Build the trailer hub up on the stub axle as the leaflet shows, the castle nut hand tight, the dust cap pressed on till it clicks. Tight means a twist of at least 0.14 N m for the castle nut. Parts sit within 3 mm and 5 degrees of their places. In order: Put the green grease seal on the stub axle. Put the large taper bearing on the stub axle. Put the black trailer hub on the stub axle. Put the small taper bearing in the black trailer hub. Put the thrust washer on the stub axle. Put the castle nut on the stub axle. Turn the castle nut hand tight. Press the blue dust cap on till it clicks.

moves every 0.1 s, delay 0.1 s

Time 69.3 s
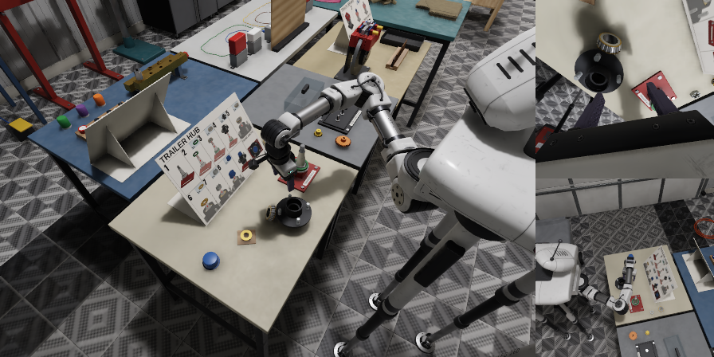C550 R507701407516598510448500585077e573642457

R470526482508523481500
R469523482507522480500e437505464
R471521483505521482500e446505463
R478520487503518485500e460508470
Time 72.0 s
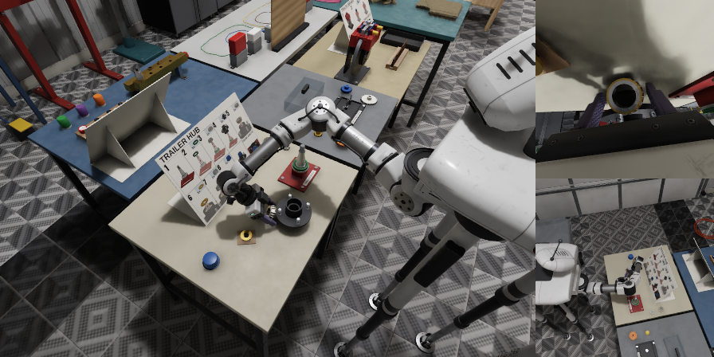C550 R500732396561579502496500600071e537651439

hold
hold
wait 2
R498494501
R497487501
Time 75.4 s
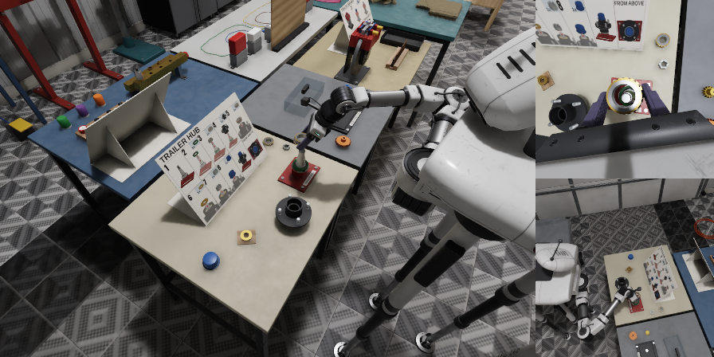C550 R523692449452587512523500597058e642650450

hold
hold
R502506500
R503513499
R503520499
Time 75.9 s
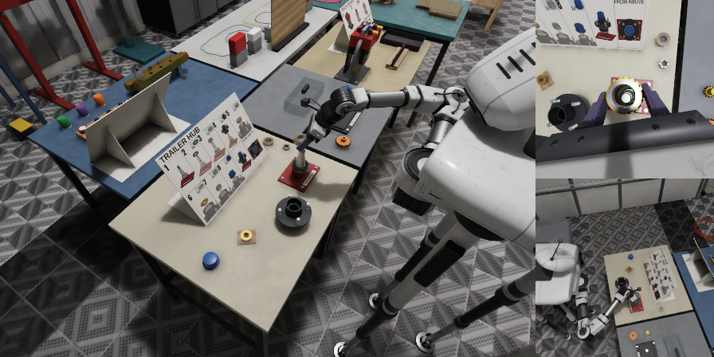C550 R523692448452587512523500597058e642651450

R502524499
R502527500
R501528500
R500527500
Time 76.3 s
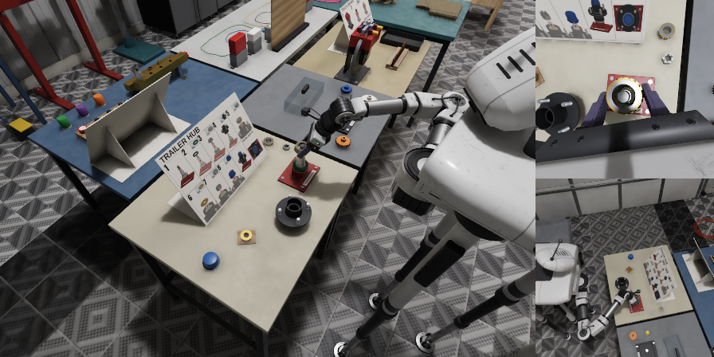C550 R524703448452587512523500597058e643656450

R500526499
R501521500
R501517500
R501513500
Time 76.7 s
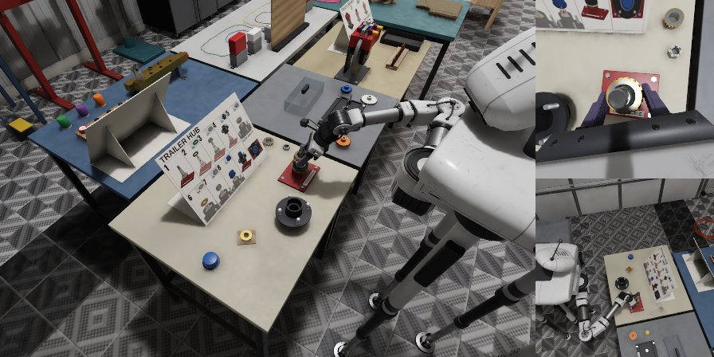C550 R524713448452587512523500597058e643661450

R500511501500501500514
R500506500
hold
hold
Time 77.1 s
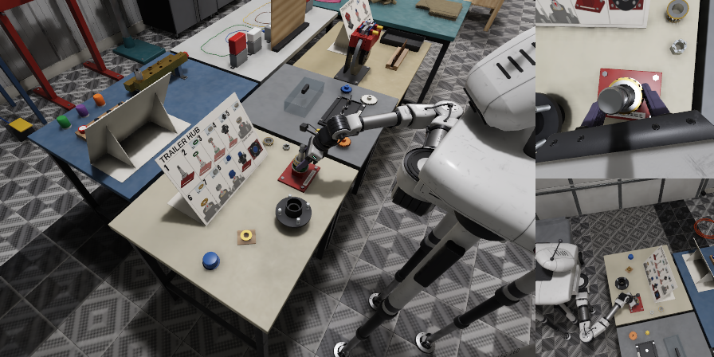C550 R524719448452587512524500597058e643664450

hold
hold
R500500500
hold
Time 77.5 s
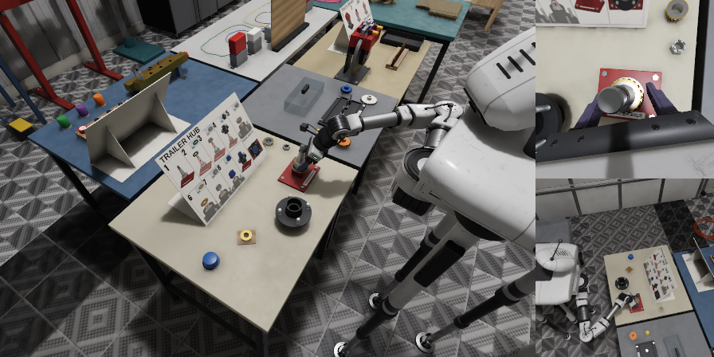C550 R525719448452587512524500597072e643664450

hold
R504493499
R509484497500499500500
R515471494500498500500
R518462489500496500500
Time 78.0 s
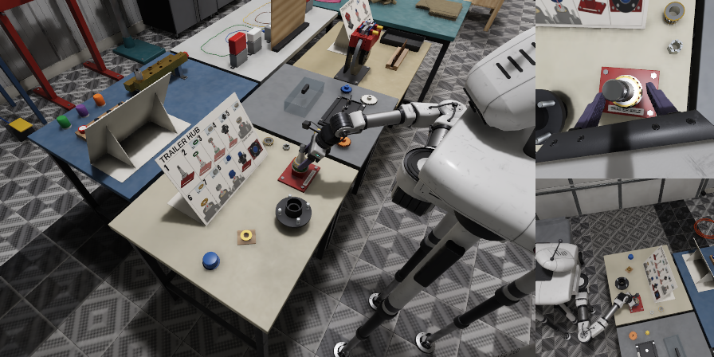C550 R527714447452587511523500597072e645662449

R518456482500490500500
R514456475500484500503
R504466469500477500500
R494478464499471500500
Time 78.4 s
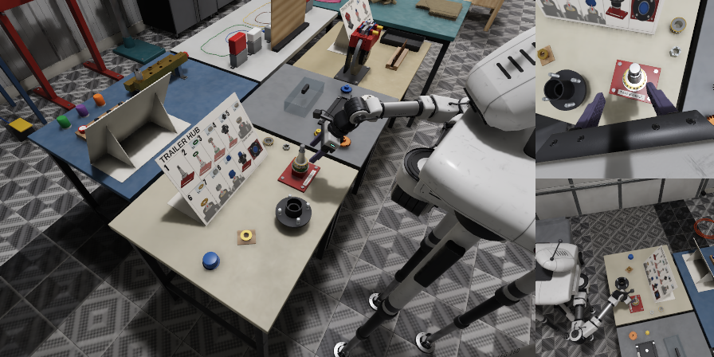C550 R534696439450587504507499600072e653655443

R487490460499467500500
R484498459499465500500
R483505458500464500500
R483511459500464500500
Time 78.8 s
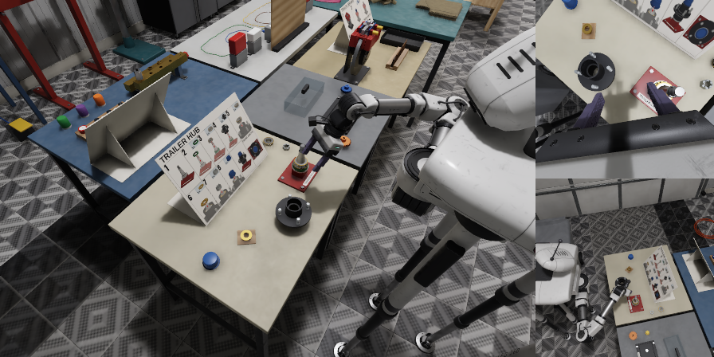C550 R529692422454587480459500591075e645658449

R484517460499466500500
R485522461499469499500
R486525466500475500500
R488526473500483500500
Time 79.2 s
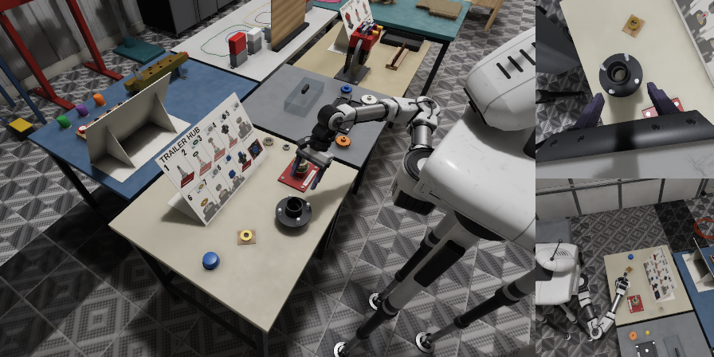C550 R522700405469587461421500562075e627665458

R491522481500491500500
R494516489500496500500
R497509495
hold
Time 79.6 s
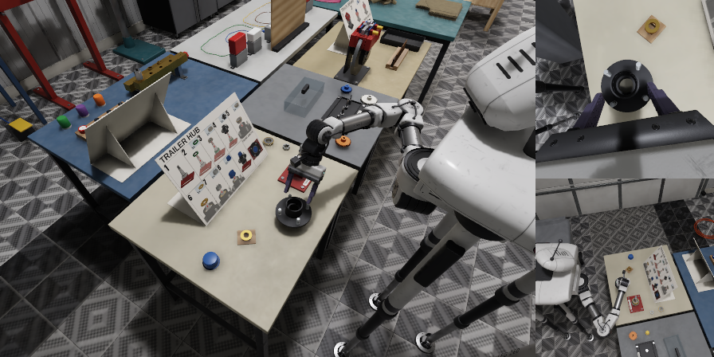C550 R519709398475587457414500551075e616669461

hold
hold
R498506496
R495513492
R493520489
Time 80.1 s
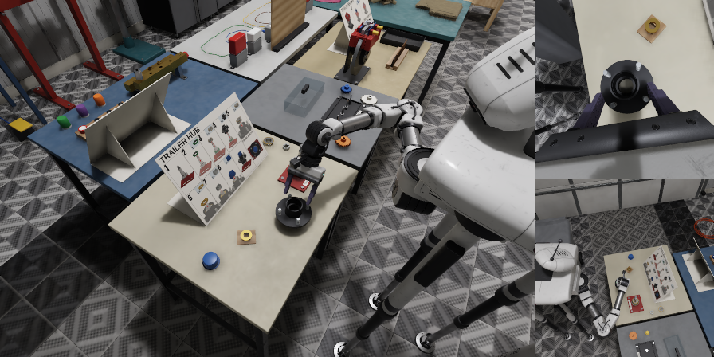C550 R519710397474587457414500552075e615670461

R493522488
R494520489
R495515492
R497508496
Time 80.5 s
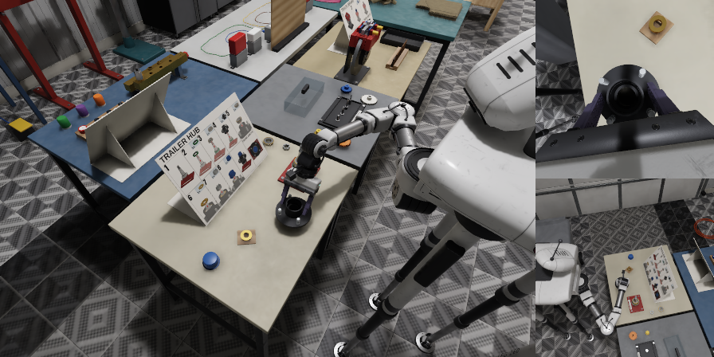C550 R516718392475587457414500551075e610673462

hold
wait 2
R500500500500500500469
hold
hold
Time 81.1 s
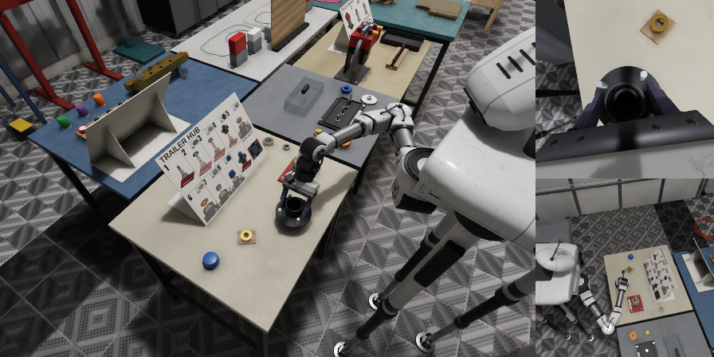C550 R515720391474587457414500552075e609674462

hold
hold
hold
hold
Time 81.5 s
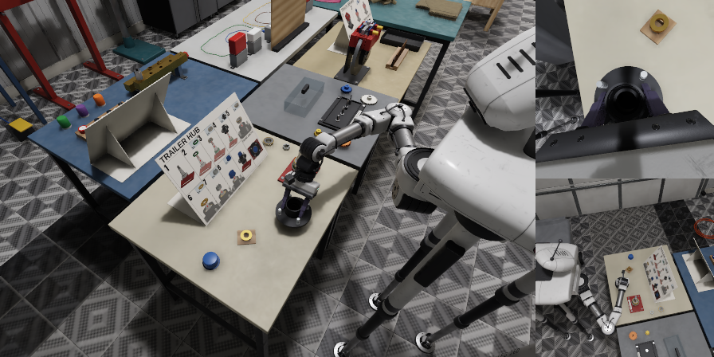C550 R515720391474587457414500552058e609674462

hold
R500497500e500502500
R500491500
R500484500
R500479500
R501483500
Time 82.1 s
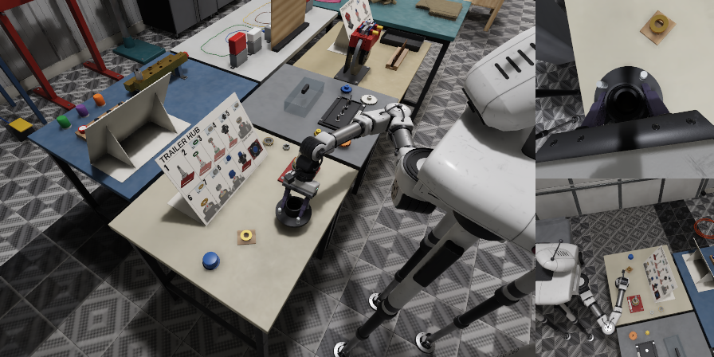C550 R515719391475587457414501552058e608674462

R502485501
hold
hold
hold
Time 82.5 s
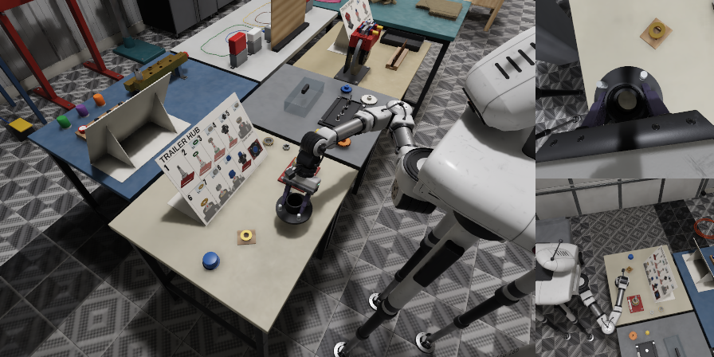C550 R515714391475587457414500552058e608671462

hold
R501488501
R501480502
R501471503
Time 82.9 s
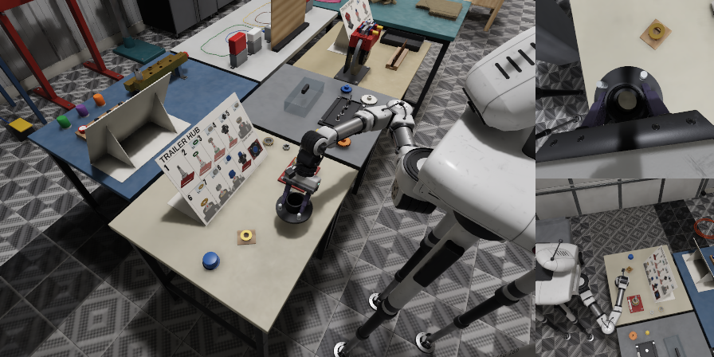C550 R515712392475587457414501552058e608671462

R501464505
R502457510
R503453515
R505454522
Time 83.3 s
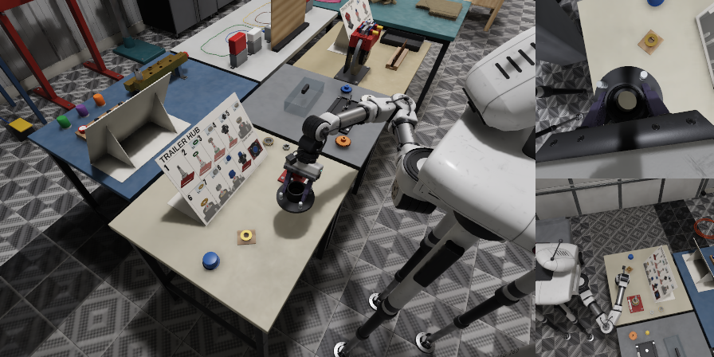C550 R516698395475587457414501552058e609665463

R506456528
R506461535500500501500
R507465539
R508469541
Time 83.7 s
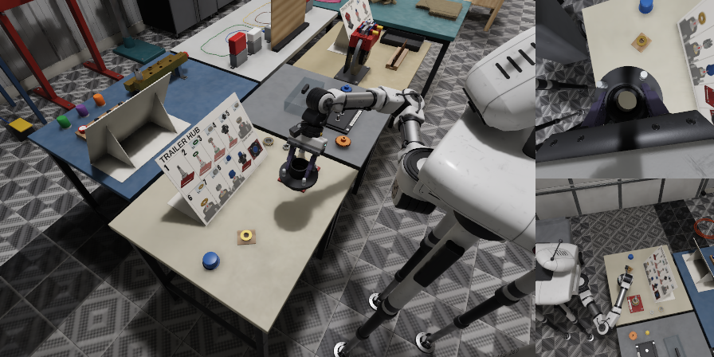C550 R518684405475587457414500551057e613660462

R508471543
R508475545
R508479546
R509484546
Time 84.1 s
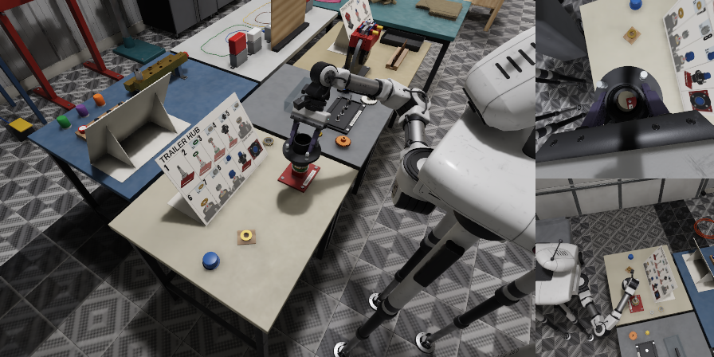C550 R521673425475587457414500551058e618659461

R509489544
R507497537
R506504528
R504508516
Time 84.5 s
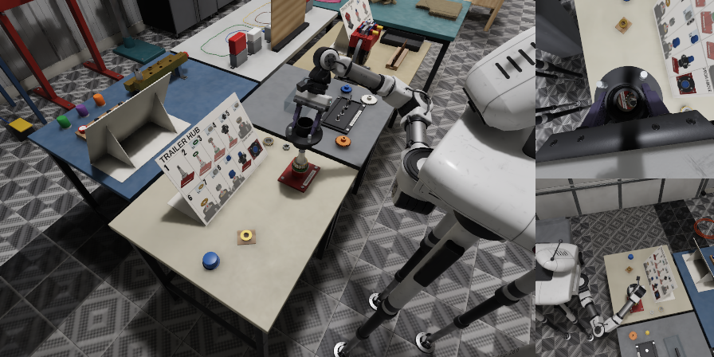C550 R523672442474587457414500551058e620660460

R502507508
R501503502
hold
R502494501
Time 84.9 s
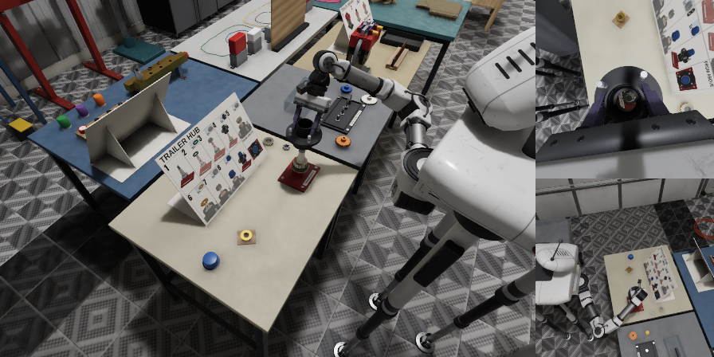C550 R524676445474587457414500552058e621663460

hold
hold
R501495500
hold
R501495499
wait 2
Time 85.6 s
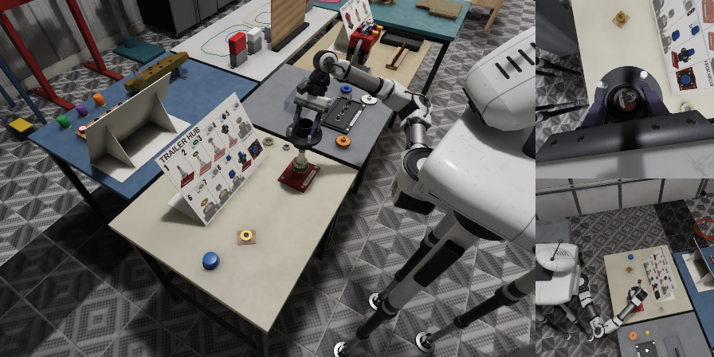C550 R524676445474587457414500552058e621663460

hold
R501502501
R501511501
R501519501
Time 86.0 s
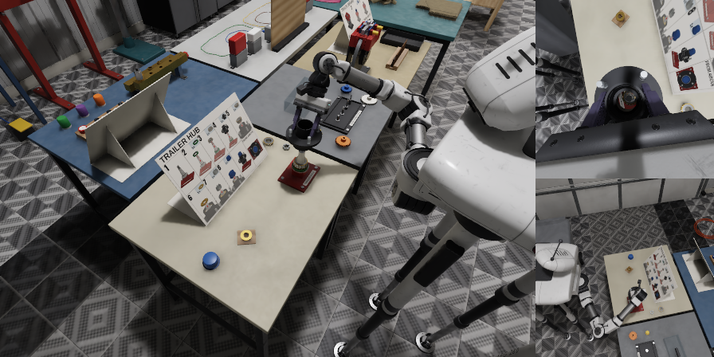C550 R524678445474587457414500552058e621664460

R502522500
R502524500
R501524500
R501524501e506514497
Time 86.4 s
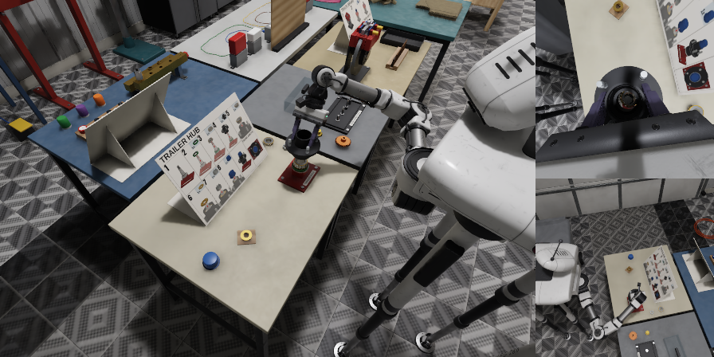C550 R524690445474587457414500552058e623671459

R502523501e506513497
R502520501e503511498
R502516500e503509498
R501510500e503507498
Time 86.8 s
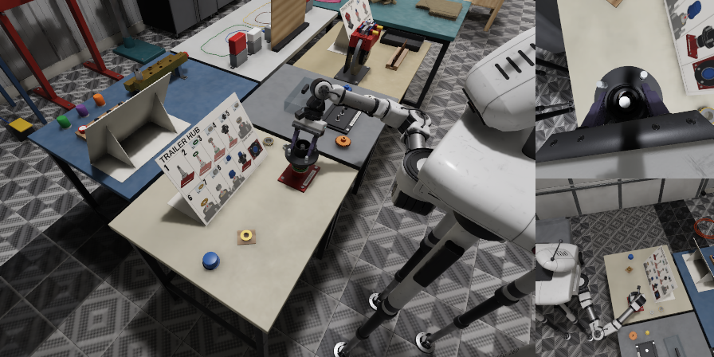C550 R524701445474587457414500552058e625677458

R501511499500500500514e501503499
R501506500
hold
hold
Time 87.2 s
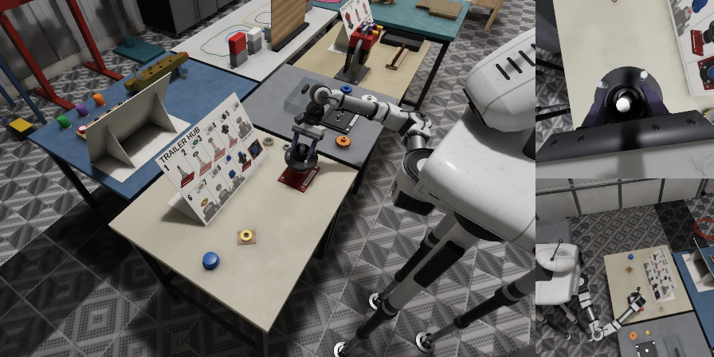C550 R524706444474587457414500552057e626680457

R501500500
hold
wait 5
R500500501
hold
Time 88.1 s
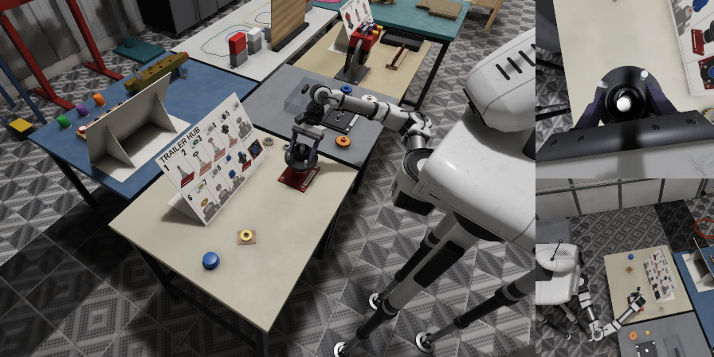C550 R524706444474587457414500552072e626680457

hold
hold
R502492504
R503483510
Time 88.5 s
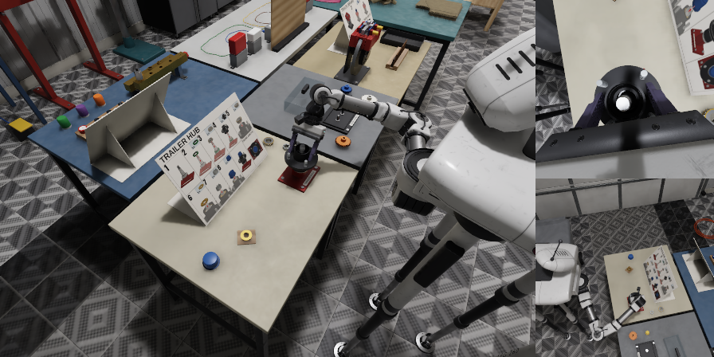C550 R524706445474587457414500551072e626680457

R504474520500501500500
R502470529500502500500
R495476540500503500500
R486486547500504500496
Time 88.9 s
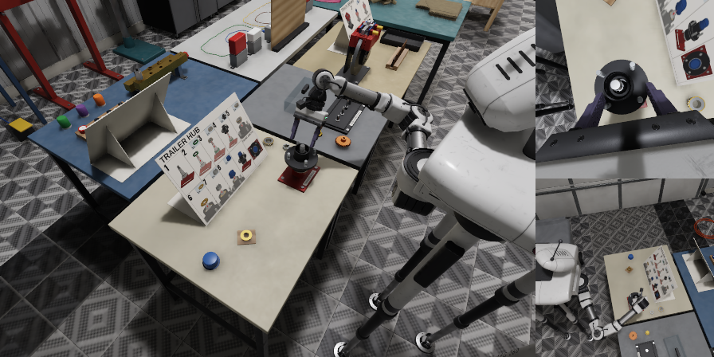C550 R525697453474587458415500553072e625674459

R478499552500506500500
R473510553500506500500
R472520552500506500500
R472527551501507500500
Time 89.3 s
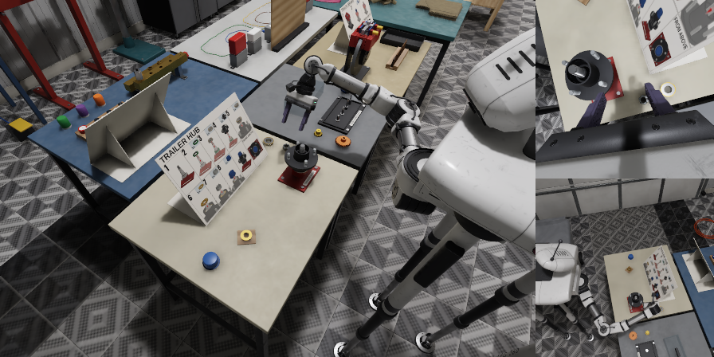C550 R515696476471586459419501559068e613670462

R473532548501507501500
R474536544501506501500
R476540533501505500500
R478539521501504500500
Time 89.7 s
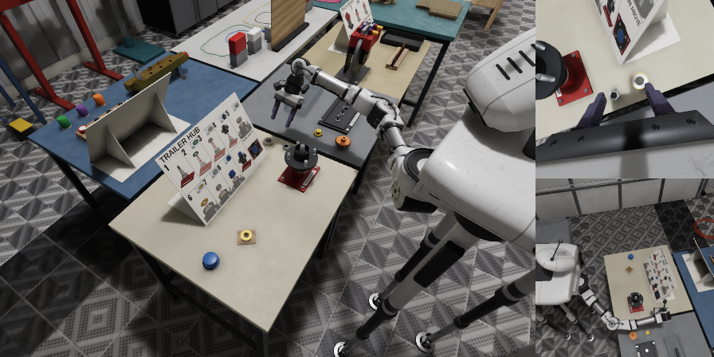C550 R504709495467586462425501566068e597672463

R484532509
R490522501
R495512499
hold
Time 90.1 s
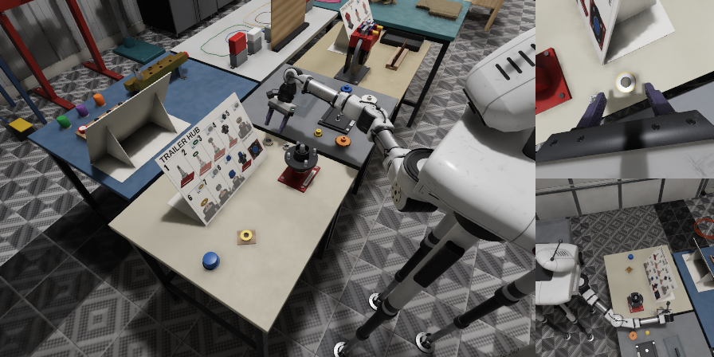C550 R498721498466586463427500568068e588676462

hold
hold
R497507497
R494514493
